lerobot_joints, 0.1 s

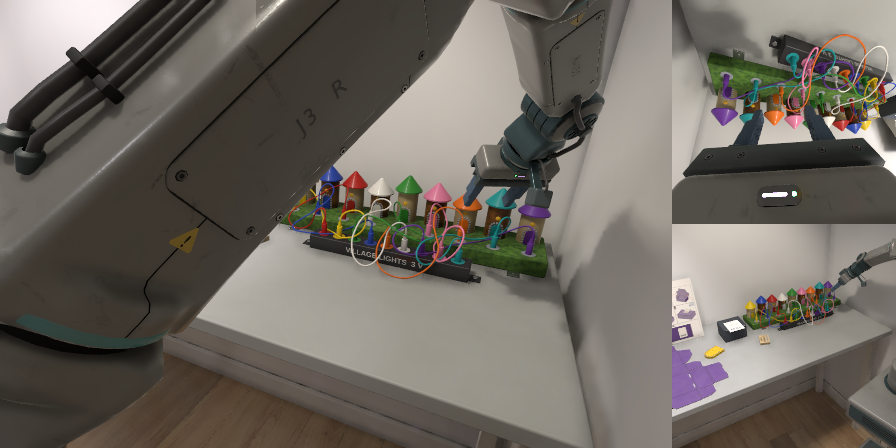R joints 53 42 26 79 22 37 -67, 675 -325 1021, 63 16 -76, -25 97 0, 60. Torso joints 510. Base. Camera -2 -196 1228, 90 19 -38, 22 -98 3
{"j1.pos": 53.2, "j2.pos": 42.3, "j3.pos": 26.2, "j4.pos": 79.3, "j5.pos": 22.0, "j6.pos": 36.9, "j7.pos": -66.7, "grip.pos": 54, "t1.pos": 510.5, "forward.pos": 0.0, "left.pos": 0.0, "turn_left.pos": 0.0}

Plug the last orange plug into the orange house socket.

{"j1.pos": 58.7, "j2.pos": 35.4, "j3.pos": 28.5, "j4.pos": 85.5, "j5.pos": 24.0, "j6.pos": 39.3, "j7.pos": -68.7, "grip.pos": 54, "t1.pos": 510.4, "forward.pos": -0.1, "left.pos": 0.0, "turn_left.pos": 0.0}
